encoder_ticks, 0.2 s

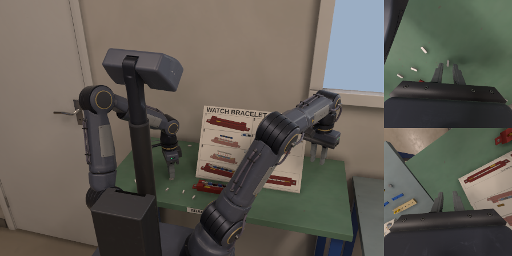R joints 32 8 7 77 -19 87 -1, 383 -473 180, 0 0 -100, 41 91 0, 23. L joints -32 22 -6 112 -19 56 -19, 373 83 34, 0 0 -100, 85 53 0, 23. Torso joints 484. Base. Camera -766 -379 887, 84 27 -47, 29 -96 -3
2409,2136,2126,2923,1833,3033,2033,23,1682,2303,1978,3326,1832,2687,1828,23,484,0,0,2048

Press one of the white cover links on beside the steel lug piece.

2409,2136,2126,2923,1833,3033,2033,23,1684,2313,1977,3334,1829,2668,1832,23,484,0,0,2048
